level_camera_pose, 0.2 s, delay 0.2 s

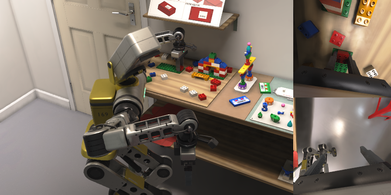R 73 916 921, 0 100 0, -6 0 -100, 110. L 114 1044 1871, 0 100 0, -54 0 -84, 31. Base. Camera 1074, -4 55 83, 100 8 0
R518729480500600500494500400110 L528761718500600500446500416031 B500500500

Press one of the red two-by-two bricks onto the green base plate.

R519729481500600500494500400110 L529762718500600500446500416021
